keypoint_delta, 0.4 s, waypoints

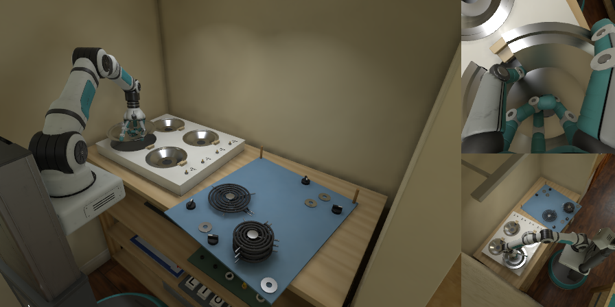R -474 665 1269, 2 97 -25, -81 16 57, 32, tips 0 -43 149, 108 -36 132, 5 16 150, -6 10 147, 17 5 113. Base. Camera 761, 1 51 86, 100 -2 0

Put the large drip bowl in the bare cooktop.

R502564502480501503506495486t500509498i499500500m502493498r499495498l500500500 B500500500
